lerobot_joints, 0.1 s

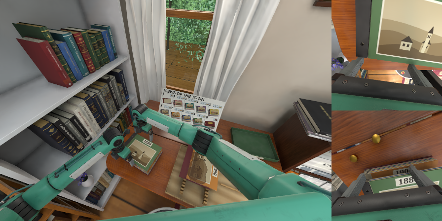R joints 52 -4 -66 58 -130 90 -91, 609 105 71, -9 2 -100, -59 -81 4, 110. L joints 26 36 -49 110 45 -99 16, 464 213 72, -4 -2 -100, -59 -81 4, 110. Torso joints 737. Base. Head -6 45. Camera 139 23 774, 70 -9 -71, -10 -99 2
{"right_j1.pos": 52.4, "right_j2.pos": -3.5, "right_j3.pos": -65.6, "right_j4.pos": 57.7, "right_j5.pos": -129.8, "right_j6.pos": 90.2, "right_j7.pos": -90.8, "right_grip.pos": 100, "left_j1.pos": 26.0, "left_j2.pos": 36.5, "left_j3.pos": -49.0, "left_j4.pos": 110.0, "left_j5.pos": 45.2, "left_j6.pos": -99.1, "left_j7.pos": 15.6, "left_grip.pos": 100, "t1.pos": 737.0, "forward.pos": 0.0, "left.pos": 0.0, "turn_left.pos": 0.0, "pan.pos": -5.9, "tilt.pos": 45.1}

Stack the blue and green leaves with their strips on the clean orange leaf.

{"right_j1.pos": 52.0, "right_j2.pos": -4.1, "right_j3.pos": -65.3, "right_j4.pos": 57.9, "right_j5.pos": -128.5, "right_j6.pos": 90.9, "right_j7.pos": -90.8, "right_grip.pos": 100, "left_j1.pos": 26.1, "left_j2.pos": 36.1, "left_j3.pos": -48.4, "left_j4.pos": 110.0, "left_j5.pos": 45.1, "left_j6.pos": -97.7, "left_j7.pos": 15.7, "left_grip.pos": 100, "t1.pos": 737.2, "forward.pos": 0.0, "left.pos": 0.0, "turn_left.pos": 0.0, "pan.pos": -6.0, "tilt.pos": 45.3}
